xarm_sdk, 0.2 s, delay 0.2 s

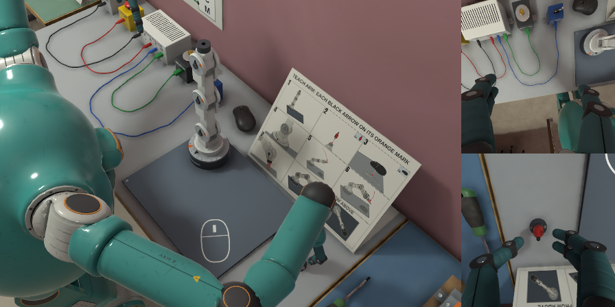R 508 -351 82, 0 0 -100, -24 97 0, 45, tips 0 -32 146, 12 31 146, -12 31 146. L 349 348 358, 1 0 -100, 0 -100 0, 126, tips 0 75 145, 12 -74 147, -12 -74 147. Base. Camera 134 -728 1123, 26 55 -79, 90 -43 0
right.set_servo_cartesian([508.4, -351.4, 81.5, 179.9, -0.3, -165.9])
right.set_gripper_position(306)
right.move_thumb(0.0, -31.7, 145.5)
right.move_index(11.5, 30.7, 146.4)
right.move_middle(-11.5, 30.7, 146.4)
left.set_servo_cartesian([349.3, 347.9, 357.7, 179.9, -0.3, 0.0])
left.set_gripper_position(850)
left.move_thumb(0.0, 75.2, 145.4)
left.move_index(11.5, -74.1, 146.5)
left.move_middle(-11.5, -74.1, 146.5)
base.move(0.0, 0.0, 0.0)

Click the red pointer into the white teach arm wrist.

right.set_servo_cartesian([507.4, -350.9, 44.9, 180.2, -0.6, -165.4])
right.set_gripper_position(206)
right.move_thumb(0.0, -23.7, 145.5)
right.move_index(11.5, 22.8, 146.4)
right.move_middle(-11.5, 22.8, 146.4)
left.set_servo_cartesian([349.4, 347.9, 357.7, 179.9, -0.3, 0.0])
base.move(-0.1, -0.3, 0.0)
